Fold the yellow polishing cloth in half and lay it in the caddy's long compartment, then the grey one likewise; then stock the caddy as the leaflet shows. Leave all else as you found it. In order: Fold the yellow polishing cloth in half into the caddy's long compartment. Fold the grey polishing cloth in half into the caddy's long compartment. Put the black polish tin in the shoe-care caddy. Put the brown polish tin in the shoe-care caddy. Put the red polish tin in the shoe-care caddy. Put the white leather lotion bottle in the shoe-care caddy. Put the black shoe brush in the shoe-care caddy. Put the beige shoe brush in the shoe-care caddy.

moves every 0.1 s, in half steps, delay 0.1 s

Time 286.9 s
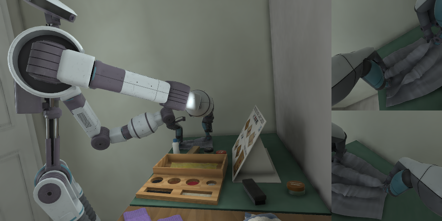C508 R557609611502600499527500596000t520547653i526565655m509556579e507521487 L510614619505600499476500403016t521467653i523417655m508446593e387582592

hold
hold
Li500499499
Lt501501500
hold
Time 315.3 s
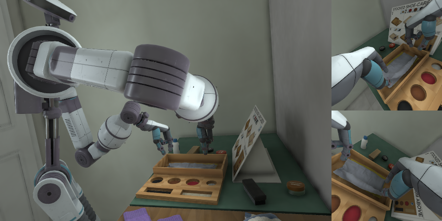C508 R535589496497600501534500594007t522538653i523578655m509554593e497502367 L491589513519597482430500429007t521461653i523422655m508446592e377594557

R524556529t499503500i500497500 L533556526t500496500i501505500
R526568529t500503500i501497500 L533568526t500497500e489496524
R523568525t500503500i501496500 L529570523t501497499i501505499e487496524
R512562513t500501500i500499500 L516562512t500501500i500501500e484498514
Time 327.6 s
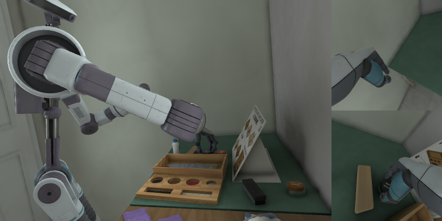C508 R542612555500600500584500554051t522521654i530592655m506592655e510536427 L487574638500600500424500435000t522456653i525428655m508446593e360562623

Rt501518498i500495499m500500499
Rt501523496i500487498m500492498
hold
Rt501519496i499486497m500490498
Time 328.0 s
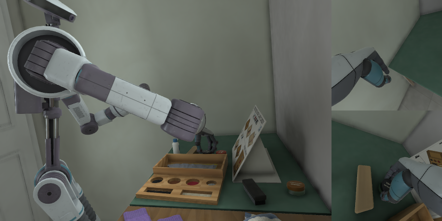C508 R542612555500600500584500554048t522525653i530592654m506594654e510536427 L487574638500600500424500435000t522456653i525428655m508446593e360562623

hold
hold
R500488500t501520496i500487498
R500472500500502500500
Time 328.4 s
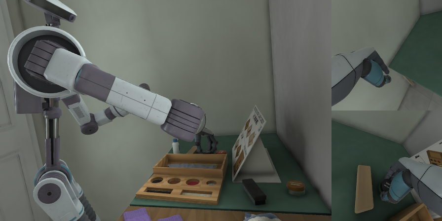C508 R542612555500600500584500554047t522525653i530590654m505593654e510536427 L487574638500600500424500435000t522456653i525428655m508446593e360562623

R500444500500506500500e514476496
R497424494500510500500e517466494
R500420470500512500500
R499434440500514502500
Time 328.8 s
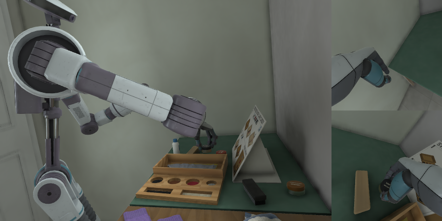C508 R542601555500600500586500550047t522524653i530590654m505593654e512532426 L487574638500600500424500435000t522456653i525428655m508446593e360562623

R497464412498514502500
R494486398498514500500e486486417
R476500398498518500500e480492418
R454502407500522500500e475500426
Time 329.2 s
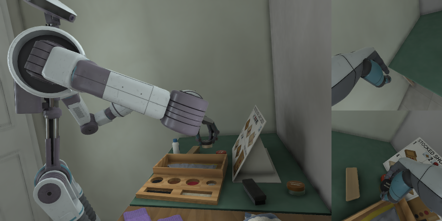C508 R541592535500600500592500540047t522524653i530590654m505593654e509527406 L487574638500600500424500435000t522456653i525428655m508446593e360562623

R436504419498524500500e474508439
R425500428498526500500e474512455
R414500438498528502500e476518467
R408502443498528502500e477522477
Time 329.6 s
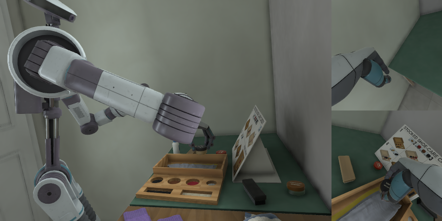C508 R527592518500600501598499522047t522524653i530590654m505593654e504530395 L487574638500600500424500435000t522456653i525428655m508446593e360562623

R405504449498528500500e478528487
R404502453498528500500e477532497
R402504457496528502500e476538503
R400504458496528502500e477542507
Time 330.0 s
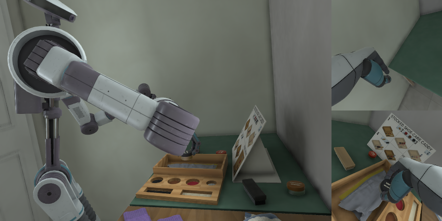C508 R507592507500600501600500501047t522524653i530590654m505593654e498536392 L487574638500600500424500435000t522456653i525428655m508446593e360562623

R400502458498528500500e475546511
R405504461498526500500e490530517
R426506473498520502500e530480533
R452508484498514502500e562438545
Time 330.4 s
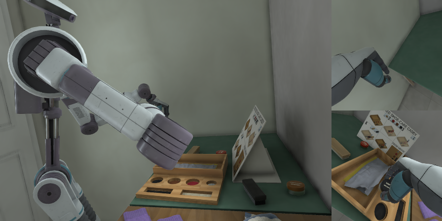C508 R489592498500600501599500483047t522524653i530590654m505593654e495542393 L487574638500600500424500435000t522456653i525428655m508446593e360562623

R466512486496510502500e567428550
R468514486496510502500e559436551
R468512486498510502500e549444555
R474528489498506500500e527472541
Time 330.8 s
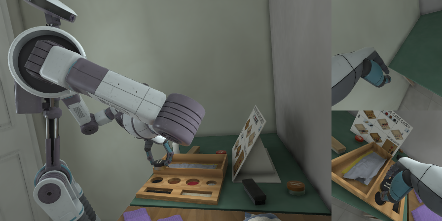C508 R479595494500600501596500473046t522524653i530590654m505593654e510526405 L487574638500600500424500435000t522456653i525428655m508446593e360562623

R485554494498504500500e503506522
R494556497498502502500e493520507
R498536498e494514503
R500516500
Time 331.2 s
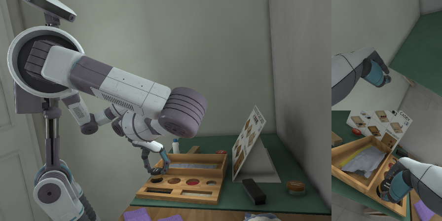C508 R476604493500600500596500471046t522524653i530590654m505593654e509528407 L487574638500600500424500435000t522456653i525428655m508446593e360562623

hold
hold
hold
hold
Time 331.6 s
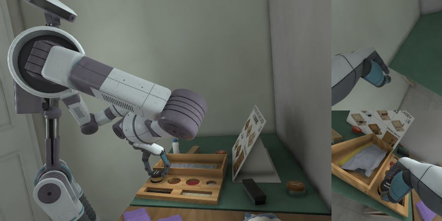C508 R476606493500600500596500471046t522524653i530590654m505593654e509528407 L487574638500600500424500435000t522456653i525428655m508446593e360562623

hold
R498504498
R496508498
R496512498
R498510500
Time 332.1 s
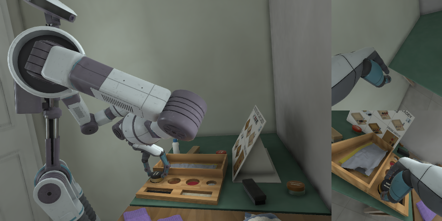C508 R475607492500600500596500471046t522524653i530590654m505593654e509529407 L487574638500600500424500435000t522456653i525428655m508446593e360562623

R500510500
R502510502
R502512500
R500512500
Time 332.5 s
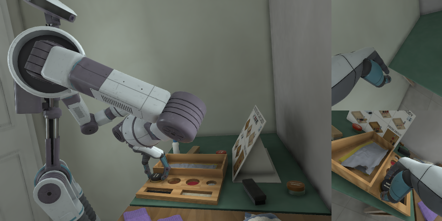C508 R475609493500600500596500471046t522524653i530590654m505593654e508530407 L487574638500600500424500435000t522456653i525428655m508446593e360562623

hold
R500500500
hold
R500500500
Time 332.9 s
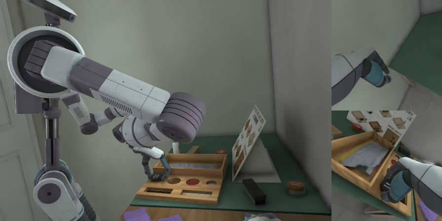C508 R475610493500600501596500471046t522524653i530590654m505593654e508531407 L487574638500600500424500435000t522456653i525428655m508446593e360562623

Rt500520496m502492498
hold
hold
Rt500512498i499492499m500495499
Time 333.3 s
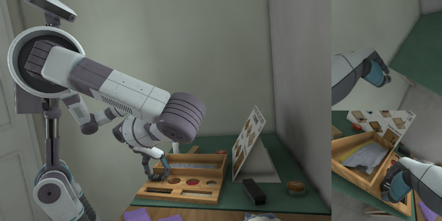C508 R475610493500600500596500471047t521524653i530590654m506593654e508531407 L487574638500600500424500435000t522456653i525428655m508446593e360562623

Rt500502500i500499500m499499500
Rt501500500i500501500m499500500
Rt501500500m500501500
Rt501500500i500501500
Rt500499500i500501500m500501500
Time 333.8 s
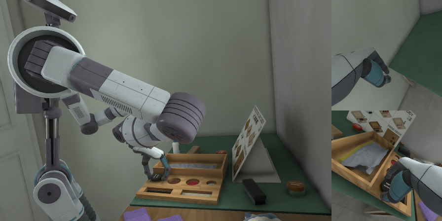C508 R475610493500600500596500471050t521522653i530591654m505594654e508531407 L487574638500600500424500435000t522456653i525428655m508446593e360562623

Rt500497500i500503500m500503500
Ri500503500
hold
Ri500502500m501500500
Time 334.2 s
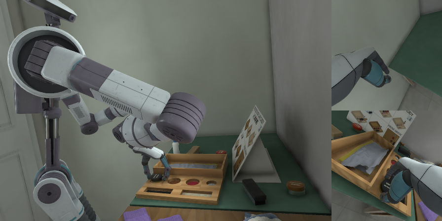C508 R475610493500600500596500471056t521520653i531595655m506597655e508531407 L487574638500600500424500435000t522456653i525428655m508446593e360562623

Rm500499500
hold
Ri499500500
Ri499500500
hold
R500496500t500497500i500503500m500503500
R500484500500498500500t500496500i500504500m500504500
R500462500500496500500i500504500
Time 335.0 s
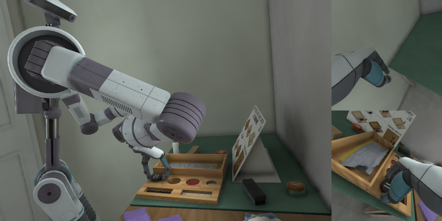C508 R475609493500600500596500471059t521518653i530597654m505598655e508530407 L487574638500600500424500435000t522456653i525428655m508446593e360562623

R504434498500492500500e515464492
R517424488500486500500e519440472
R546438466498480500500e509416428
R570462447498476500500e491404388
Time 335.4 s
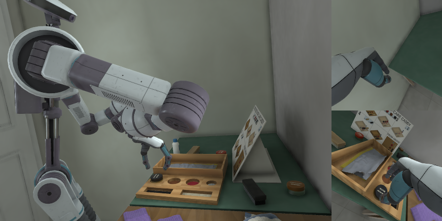C508 R478596491500600500598500479064t521516653i530600654m505600654e511523404 L487574638500600500424500435000t522456653i525428655m508446593e360562623

R585484435500474500500e470404369
R591496433502474500500e452412367
R591500433500476502500e438422372
R591498435500476500500e430432384
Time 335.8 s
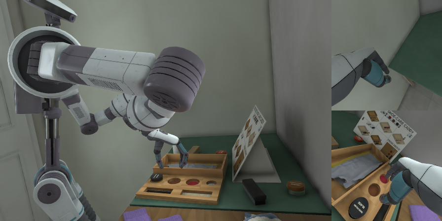C508 R496593477500600499600500498064t521516653i530600654m505600654e506503378 L487574638500600500424500435000t522456653i525428655m508446593e360562623

R591498437502476500500e425440394
R591500435502476500500e424452408
R593500434502474500500e428458424
R595500438502474500500
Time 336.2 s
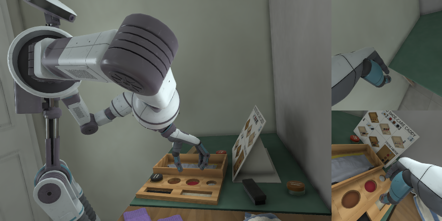C508 R518592462499600499598501519064t521516653i530600654m505600654e487488353 L487574638500600500424500435000t522456653i525428655m508446593e360562623

R598498442502474498500
R600500446502474498500
R603500451502474500500
R604498459500474500500
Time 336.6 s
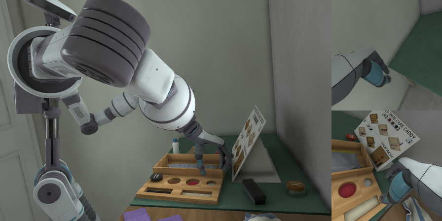C508 R539592451500600499592501538064t521516653i530600654m505600654e478484345 L487574638500600500424500435000t522456653i525428655m508446593e360562623

R607500465500474500500e511484507
R607500471500474500500e524484517
R610498477502474498500e536484528
R605498483502474498500e540492533
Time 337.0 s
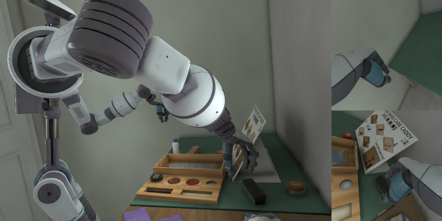C508 R559592445499600499584501554064t521516653i530600654m505600654e481481347 L487574638500600500424500435000t522456653i525428655m508446593e360562623

R598498490500476498500e543496537
R590500495500478498500e543502541
R588498497500480498500e541512541
R588496497500480498500e537526540
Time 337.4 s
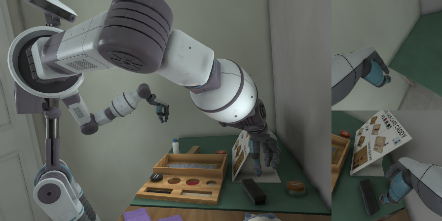C508 R580592443500600500573500568064t521516653i530600654m505600654e490480355 L487574638500600500424500435000t522456653i525428655m508446593e360562623

R586508498500478500500e538544544
R595518499500476498500
R585536500500478498500
R548560500
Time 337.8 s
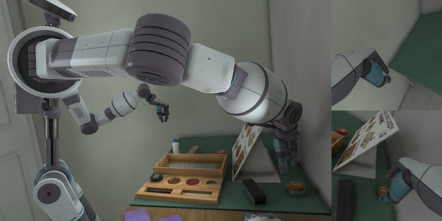C508 R600595442500600499561500579064t521516653i530600654m505600654e499488365 L487574638500600500424500435000t522456653i525428655m508446593e360562623

R516566500500496498500
R502546498
R500522498
hold
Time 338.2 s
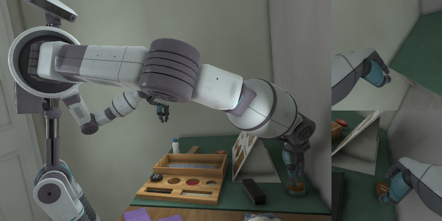C508 R604606442500600500558500581064t521516653i530600654m505600654e503498373 L487574638500600500424500435000t522456653i525428655m508446593e360562623

R498504500
hold
hold
R498502500
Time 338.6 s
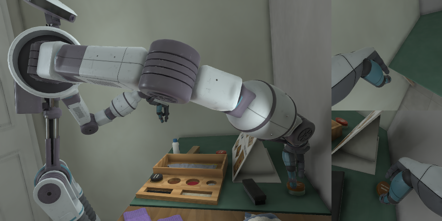C508 R604607442501600499558500581064t521516653i530600654m505600654e503499373 L487574638500600500424500435000t522456653i525428655m508446593e360562623

R498506502
R496510502
R498510502
R498510502e503500506
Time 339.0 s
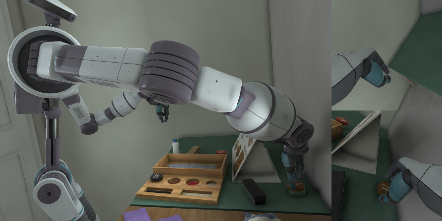C508 R604608443501600499558500581064t521516653i530600654m505600654e503500374 L487574638500600500424500435000t522456653i525428655m508446593e360562623

R500512502e503500506
R500510500
R498514500
R500508502
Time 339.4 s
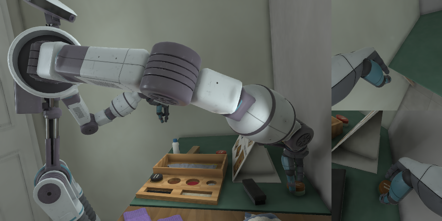C508 R603611443501600499558500581064t521516653i530600654m505600654e504501375 L487574638500600500424500435000t522456653i525428655m508446593e360562623

R500506500
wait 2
Rt500502500i500499500m500499500
R500502500t500506500i500496500m500495500
Rt500509500i500492500m500492500
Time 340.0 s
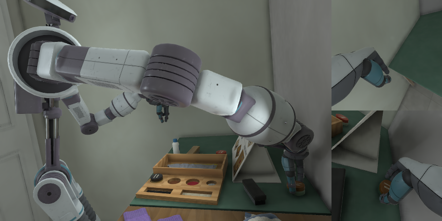C508 R603612443501600499558500581061t521518653i530599654m505599655e504501375 L487574638500600500424500435000t522456653i525428655m508446593e360562623

Rt500510500i500490500m500490500
Rt500502500i500499500m500501500
Rt500507499i500498499m500501499
Rt501515497i500494498m501498498
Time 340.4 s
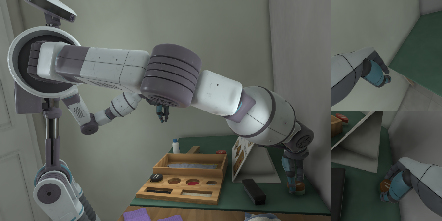C508 R603612443501600499558500581051t522523653i530593654m505595654e504501375 L487574638500600500424500435000t522456653i525428655m508446593e360562623

Rt501517496i500490498
Rt501519496i500487498m501491498
Ri500486498
Rm500490499
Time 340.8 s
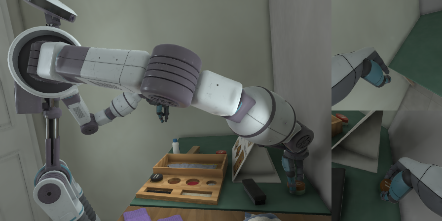C508 R604612443501600499558500581047t522526653i530592654m506594654e504501375 L487574638500600500424500435000t522456653i525428655m508446593e360562623

Ri499487498m500491499
Ri499488498
hold
R500490500
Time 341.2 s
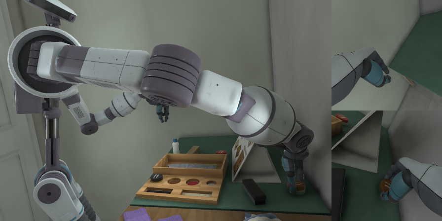C508 R603612443501600499558500581046t522526653i530591654m506594655e504501375 L487574638500600500424500435000t522456653i525428655m508446593e360562623

R500476500500502500500
R496450500500506500500
R490428501500510500500e491444473
R466430506500516500500e483432462
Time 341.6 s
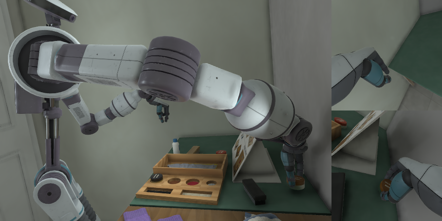C508 R603602443501600499562500579046t522526653i530591654m506594655e503494371 L487574638500600500424500435000t522456653i525428655m508446593e360562623

R437452512500520500500e474434455
R417480512500520502500e472448455
R417488514500518502500
R415498514500518502500
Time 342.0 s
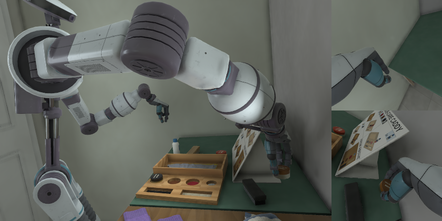C508 R589595445501600499571500570046t522526653i530591654m506594655e498484364 L487574638500600500424500435000t522456653i525428655m508446593e360562623

R413500517500520502500
R408500519500520502500
R404500522500520500500
R400500526500522500500
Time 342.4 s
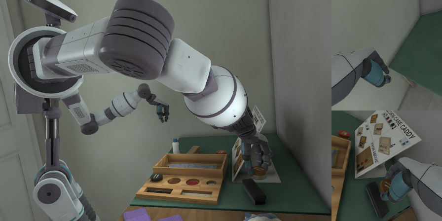C508 R567596450501600499582500558046t522526653i530591654m506594655e488484353 L487574638500600500424500435000t522456653i525428655m508446593e360562623

R401500532500524500500
R404502536500524500500
R404502540500526502500e498512500
R405502544500526502500e509512511
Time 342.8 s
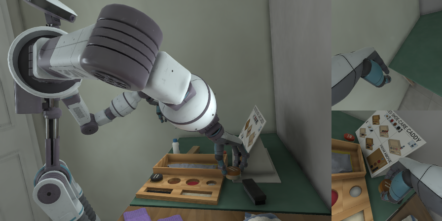C508 R545596457501600499591500541046t522526653i530591654m506594655e484488350 L487574638500600500424500435000t522456653i525428655m508446593e360562623

R407500547500524500500e519518520
R405504548498524500500e528526529
R406502552498526502500e539530540
R410500553500526502500e544534551
